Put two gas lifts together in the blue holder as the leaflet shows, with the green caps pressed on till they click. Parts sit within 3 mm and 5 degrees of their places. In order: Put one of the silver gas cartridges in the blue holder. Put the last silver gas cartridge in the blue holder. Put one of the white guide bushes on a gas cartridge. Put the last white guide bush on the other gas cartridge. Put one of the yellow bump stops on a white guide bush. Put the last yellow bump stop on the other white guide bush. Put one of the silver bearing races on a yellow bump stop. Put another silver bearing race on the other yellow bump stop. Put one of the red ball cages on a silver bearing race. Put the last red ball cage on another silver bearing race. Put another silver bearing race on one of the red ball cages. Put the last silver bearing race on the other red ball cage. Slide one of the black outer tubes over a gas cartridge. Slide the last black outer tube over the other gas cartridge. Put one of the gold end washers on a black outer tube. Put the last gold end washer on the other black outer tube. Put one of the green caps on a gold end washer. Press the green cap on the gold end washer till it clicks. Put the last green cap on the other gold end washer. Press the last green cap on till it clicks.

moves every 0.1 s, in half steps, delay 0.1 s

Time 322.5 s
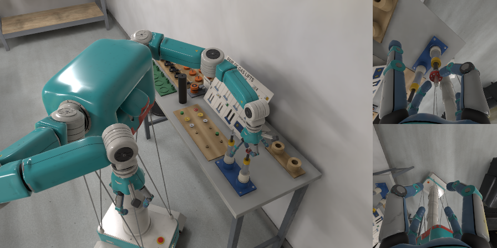C541 R463668369501600500408501540062t500462623i538500623m500538623r462500623e394623347 L562720457500600499531499405027t500522612i584500619m500481611r421500621e527654520

Li509500493r489500492
Li508500494r492500494
L498484499i505500496m500499500r495500496
L498464499r497500497
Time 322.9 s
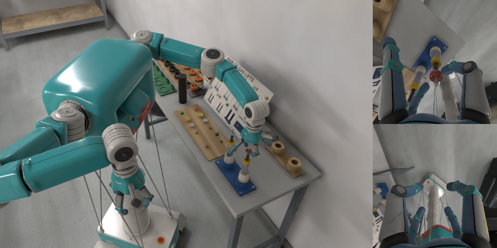C541 R463668369501600500408501540062t500462623i538500623m500538623r462500623e394623347 L562720457500600499531499405035t500524612i590500614m500476611r407500611e527654520

L498450506500502500500i504500497r498500498
L497450514i504500496
L498462535500504500500
L493482566500508500500i502500498
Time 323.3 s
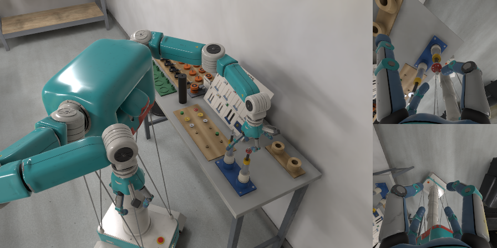C541 R463668369501600500408501540062t500462623i538500623m500538623r462500623e394623347 L562712458500600499530499404036t500524612i595500610m500475611r405500609e528649523

L490500592500512500500i503500497
L487514604500514500500
L486522603500514500500
L480528601501514503500e501500601
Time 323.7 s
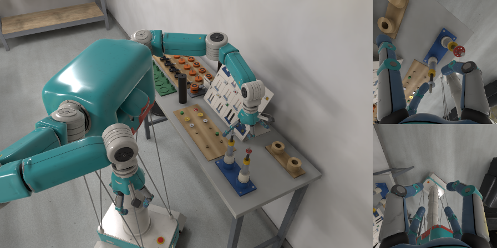C541 R463668369501600500408501540062t500462623i538500623m500538623r462500623e394623347 L561711476501600499522499402036t500524612i594500611m500475611r404500609e533647543

L478532601501516503500e496500597
L478534601500516500500
L474536599500516500500
L473536597502516501500
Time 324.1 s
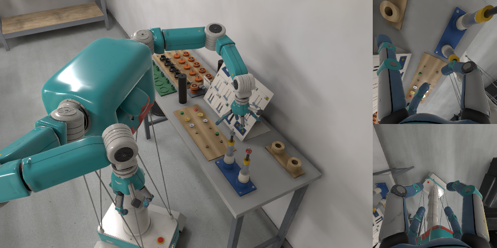C541 R463668369501600500408501540062t500462623i538500623m500538623r462500623e393622347 L557718498501600499510499401036t500524612i594500611m500475611r404500609e532647565

L471540596502516501500
L470542593500518500500
L466542592500518500500
L464542593500516500500
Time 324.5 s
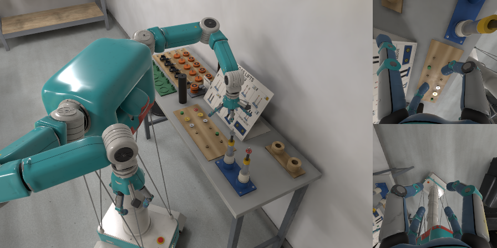C541 R463668369501600500408501540062t500462623i538500623m500538623r462500623e393622347 L551728519501600499497499400036t500524612i594500611m500475611r404500609e526649583

L463544591500516500500
L459546589501518503500
L458546587501518503500
L456546584500516500500
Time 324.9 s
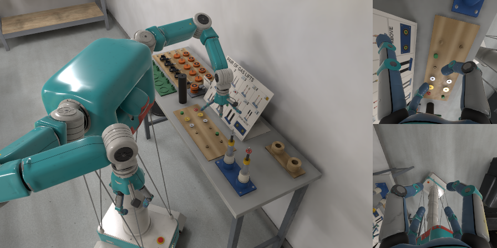C541 R463668369501600500408501540062t500462623i538500623m500538623r462500623e393622347 L542738539500600499484499401036t500524612i594500611m500475611r404500609e517650598

L454546585500516500500
L452546585500516500500
Re499500502 L452548585500516500500e462494535
L453548583500516500500
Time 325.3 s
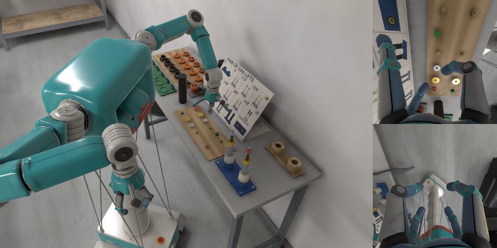C541 R463668369501600500408501540062t500462623i538500623m500538623r462500623e393622347 L533749558500600499472499404036t500524612i594500611m500475611r404500609e507650609

L453546583500516500500
L452546585500514500500
L455544582500512500500
L462540575500512500500
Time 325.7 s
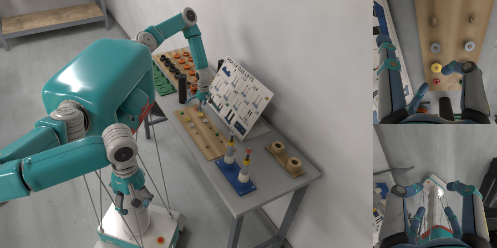C541 R463668369501600500408501540062t500462623i538500623m500538623r462500623e393622347 L523760576500600499461499408036t500524612i594500611m500475611r404500609e500649615

L469532561500510500500
L479522546500506500500
L488510527
L494502511
